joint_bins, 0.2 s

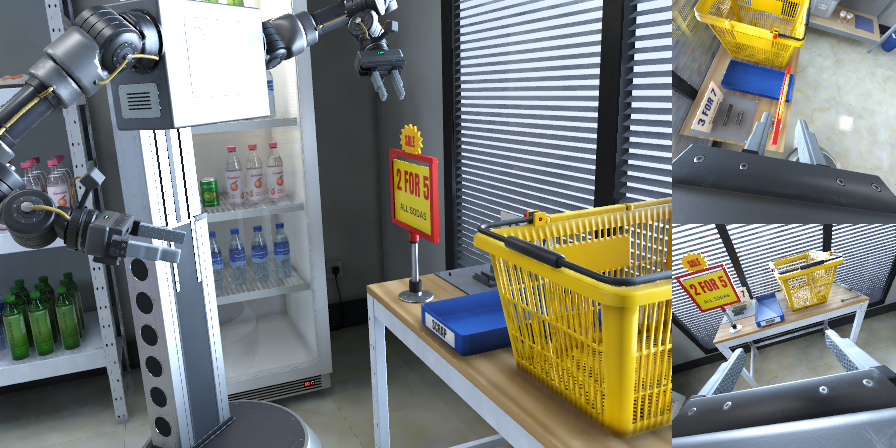R joints -36 44 36 109 -50 22 -145, 371 -446 273, 73 61 -30, 64 -77 2, 110. L joints 124 55 -116 141 -45 -15 -49, 468 202 473, 50 -45 -74, -68 -73 -1, 34. Torso joints 854. Base. Camera 1030 -1081 505, -48 84 -24, 87 48 -6

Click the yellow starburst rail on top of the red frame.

done
